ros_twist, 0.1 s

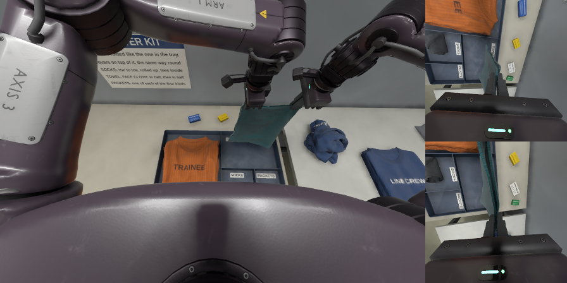R 473 -304 377, 20 9 -98, 98 -1 20, 5. L 472 -130 377, 20 -2 -98, 98 1 20, 4. Base. Head 0 63. Camera 120 -4 783, 45 0 -89, 0 -100 0

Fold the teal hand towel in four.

right_twist: {linear: {x: 0.064, y: 0.002, z: 0.005}, angular: {x: 0.02, y: -0.03, z: 0.05}}
right_gripper: {position: 0.004}
left_twist: {linear: {x: 0.049, y: 0.002, z: 0.002}, angular: {x: -0.03, y: -0.03, z: 0.05}}
left_gripper: {position: 0.000}
cmd_vel: {linear: {x: 0.000, y: 0.000}, angular: {z: 0.00}}
head: {pan: 0.00, tilt: 0.00}
